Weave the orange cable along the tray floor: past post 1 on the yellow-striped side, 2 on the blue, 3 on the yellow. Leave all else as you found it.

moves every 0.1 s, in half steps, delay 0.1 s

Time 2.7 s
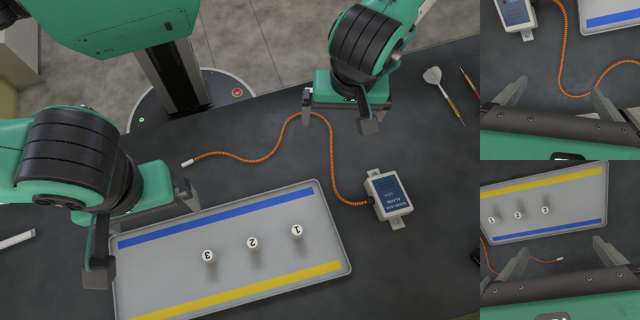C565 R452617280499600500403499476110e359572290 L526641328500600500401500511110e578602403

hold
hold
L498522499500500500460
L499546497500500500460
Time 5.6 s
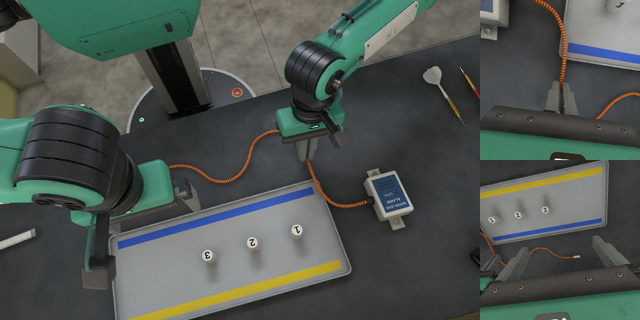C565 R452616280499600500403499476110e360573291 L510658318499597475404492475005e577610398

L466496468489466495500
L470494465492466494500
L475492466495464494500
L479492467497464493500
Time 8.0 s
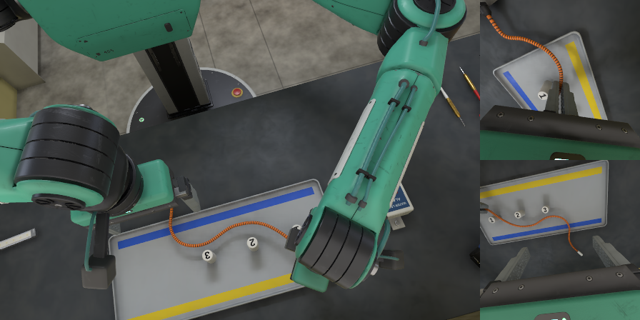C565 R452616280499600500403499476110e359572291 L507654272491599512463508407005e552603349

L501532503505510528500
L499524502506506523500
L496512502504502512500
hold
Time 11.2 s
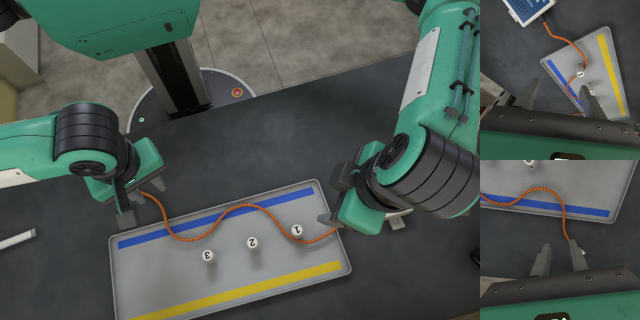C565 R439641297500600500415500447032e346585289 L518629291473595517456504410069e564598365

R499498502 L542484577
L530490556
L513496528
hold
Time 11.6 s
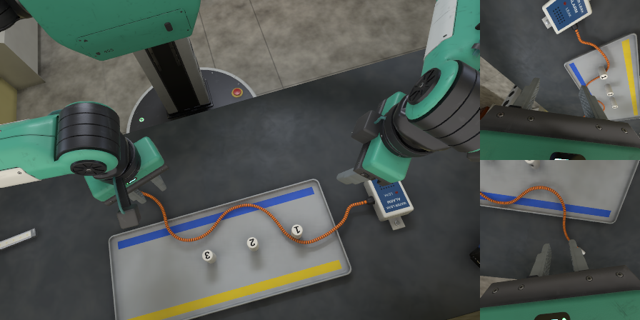C565 R439641298500600500415500447032e346585289 L526627305473595517456503410069e572598380

hold
hold
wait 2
R496496502
hold
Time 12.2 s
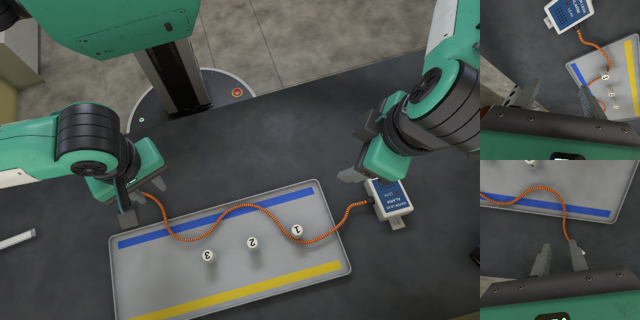C565 R439641298500600500415500447032e346585288 L526627305473595517456504410069e572598380

L498496503
hold
L499498502
R496502502
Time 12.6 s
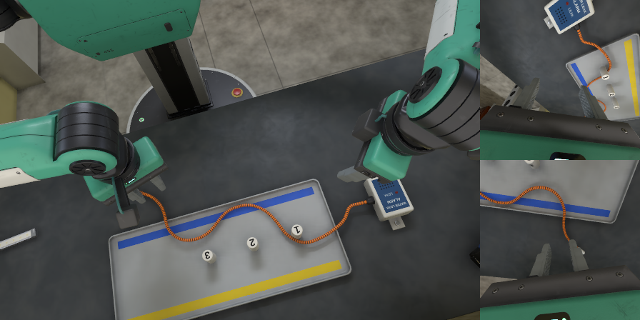C565 R439641298500600500415500447032e346585289 L526627305473595518456504410069e572598380

R490526500
R483554496
R483570496500498500500
R488570499
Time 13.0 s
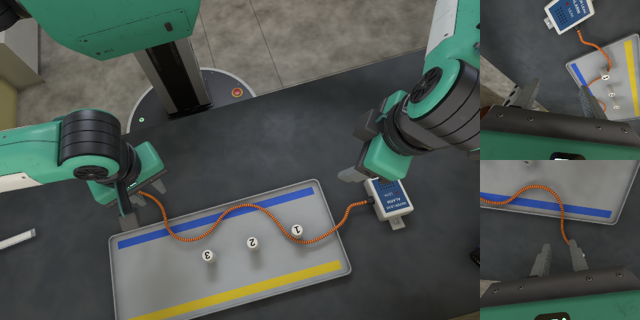C565 R437647297500600500415500447032e344588288 L526627305473595518456504410069e572598380

R494558501500498500500
R497546501500496500500
R497532501
R497522501
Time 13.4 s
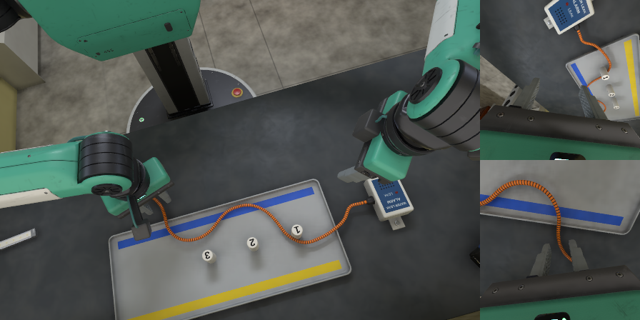C565 R436660297500600500417500445032e343595288 L526627305473595518456504410069e572598380

R499512502
R499504502
hold
R497498501498500499468
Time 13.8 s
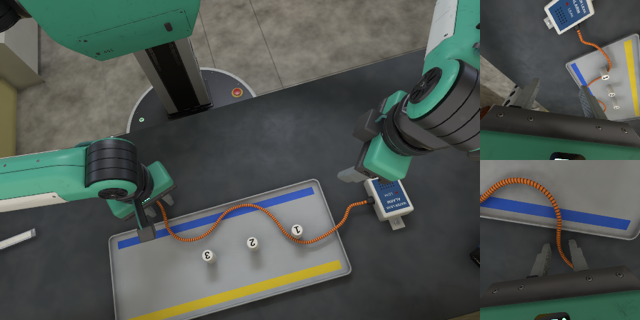C565 R436663297500600500417500444032e344597288 L526627305473595518456504410069e572598380

hold
hold
hold
hold
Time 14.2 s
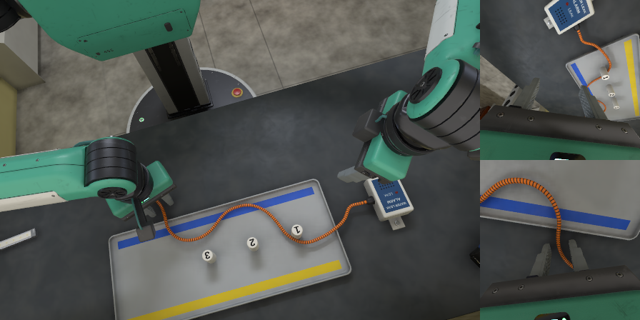C565 R436663297500600500417500444032e343597288 L526627305473595518456504410069e572598380

hold
hold
hold
hold
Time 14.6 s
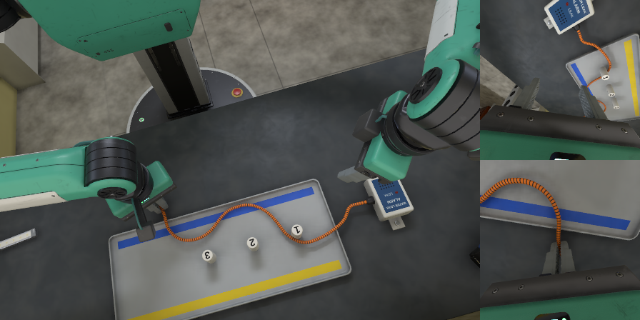C565 R436663297500600500417500444005e343597288 L526627305473595518456504410069e572598380

hold
R501472503501500496500
R507448504500500493500
R519436503498504484500e493474503
R533440501499508477500e493480503
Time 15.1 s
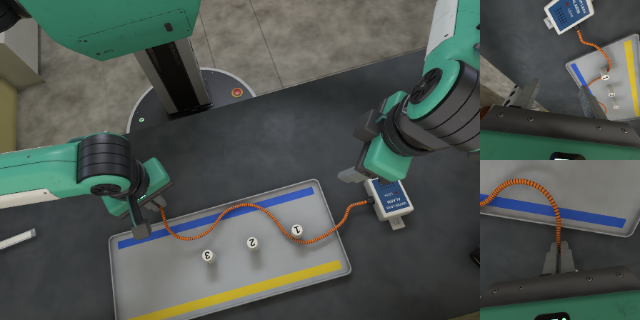C565 R437658297503600500417502444005e342595288 L526627305473595518456504410069e572598380

R544446491500510476500 Le498492496
R554454481502514479500
R556464468505518489500
R550474454506522499500
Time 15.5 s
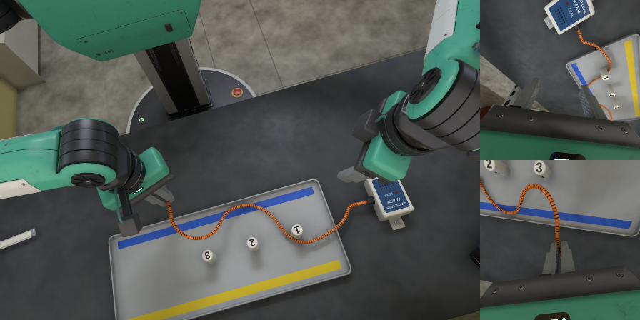C565 R446647295518598499414515451005e343592288 L526627305473595518456504410069e572597381

R538484448509522508500
R523494445511520512500
R504506445513518513500
R485516444515516513500
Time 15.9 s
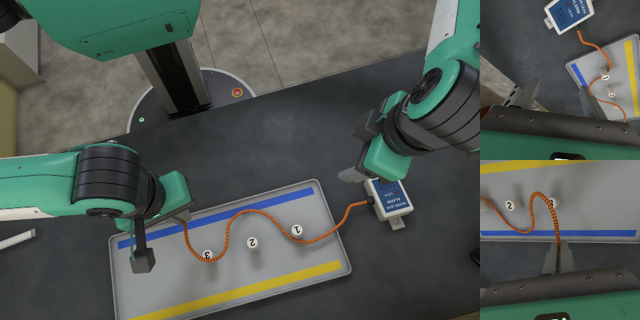C565 R455643284514599503407514466005e354591287 L527627305473595518456504410069e572597381

R464530442517514514500
R450540442517512514500
R447546450514510512500
R454546461509506508500
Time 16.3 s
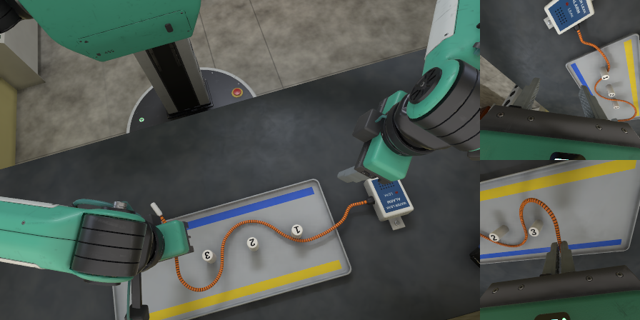C565 R449649272504599514403507477005e355594287 L526627305473595518456504410069e572597381

R465540476504504505500
R477534487499502502500
R486528493
R492522497494500501500
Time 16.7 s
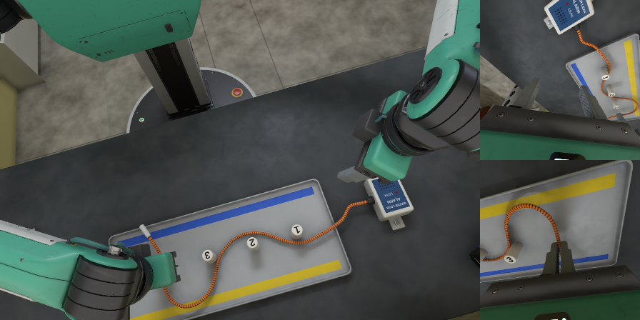C565 R442658266501598518402504481005e353599287 L526627305473595518456504410069e572597381

R496512499
hold
hold
hold
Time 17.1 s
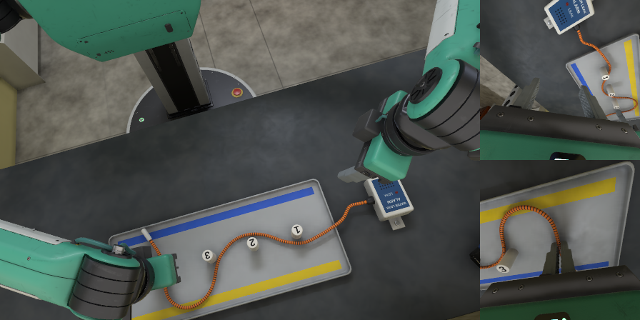C565 R441662265500599516402503481005e352600287 L526627305473595518456504410069e572597381

R499498502501500498540
R499498502501500498540
R497498501500500500540
R497498501500500500531
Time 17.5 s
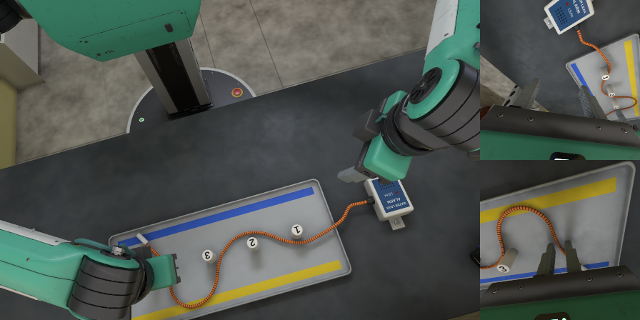C565 R441662265501599517402504481028e352601287 L526627305473595518456504410069e572597381

hold
hold
R499494502e503492499
R498478503
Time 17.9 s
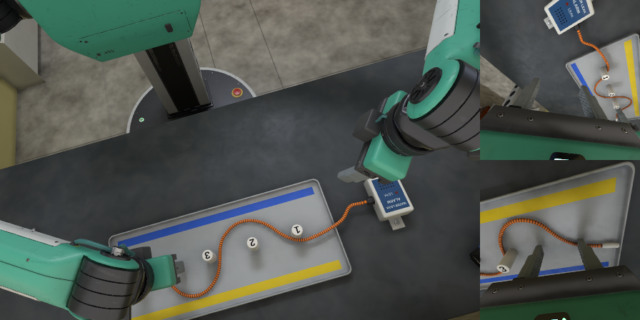C565 R441662265500599517402504481059e352601287 L526627305473595518456504410069e572597381

R498456503
R495434504
R493418507498500499510
R488412518
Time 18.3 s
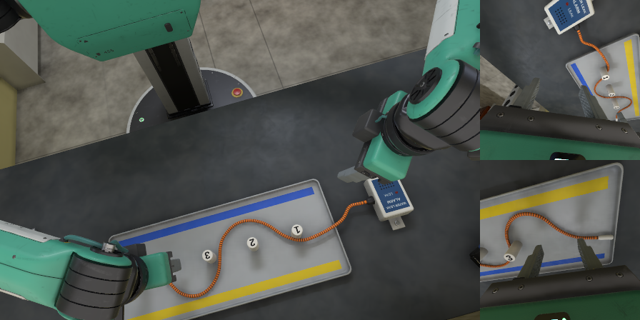C565 R441654265501599517402504481059e352596287 L526627305473595518456504410069e572597381

R481412531
R473422547
R465438563502500501500
R458454573
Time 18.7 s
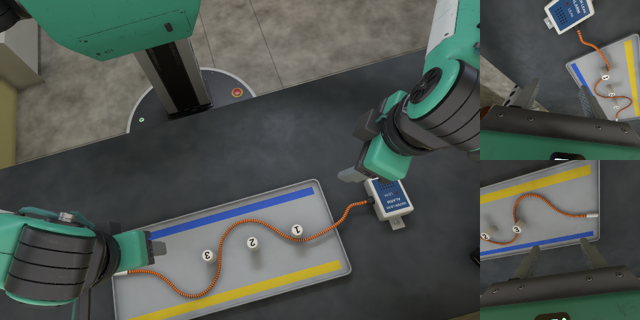C565 R437636271501599516402504481069e346587288 L526627305473595518456504410069e572597381

R457468575e451478512
R460480567e456484511
R466486557
R479494534
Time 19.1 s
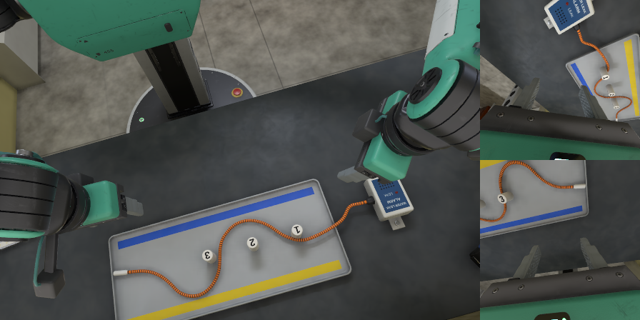C565 R429629286501599516402504481069e336583291 L526627305473595518456504410069e572596381

R493498514
hold
hold
hold
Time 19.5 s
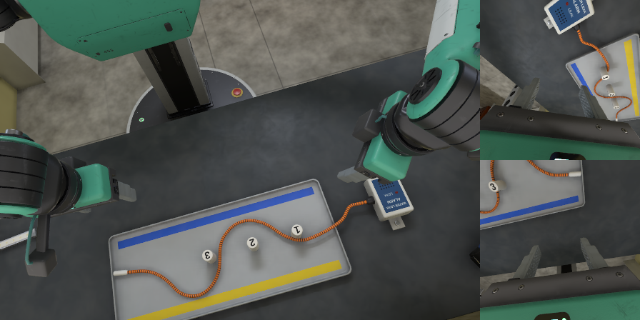C565 R427628290501599516402504481069e334582291 L526627305473595518456504410069e572596381

hold
hold
hold
hold
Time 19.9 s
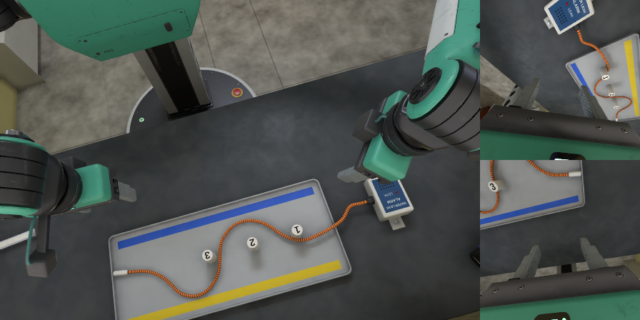C565 R427628290501599516402504481069e334582291 L526627305473595518456504410069e572596381

hold
hold
hold
hold
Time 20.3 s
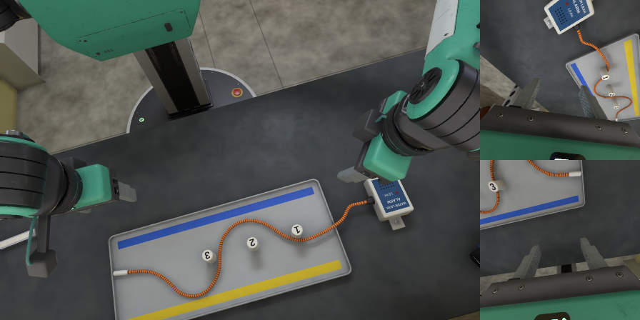C565 R427628290501599516402504481069e334582291 L526627305473595518456504410069e572596381

done
